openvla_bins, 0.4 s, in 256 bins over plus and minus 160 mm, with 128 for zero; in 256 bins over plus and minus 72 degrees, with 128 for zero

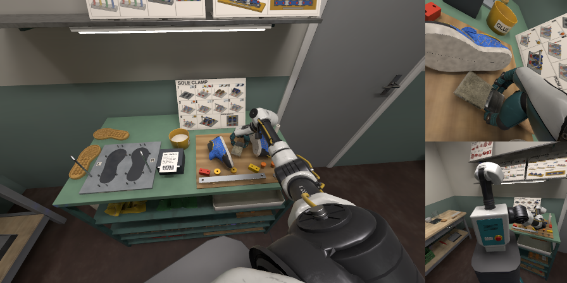R 148 16 873, -1 70 71, -93 -27 25, 45, tips 15 16 124, 23 76 125, 6 76 126, -10 41 58, -21 40 53. Base. Head -30 45. Camera 669, 0 -70 -71

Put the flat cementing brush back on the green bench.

128 93 93 127 134 133 81 128 128 128 128 128 128 128 128 128 127 128 127 128 129 127 128 128 128 128 128
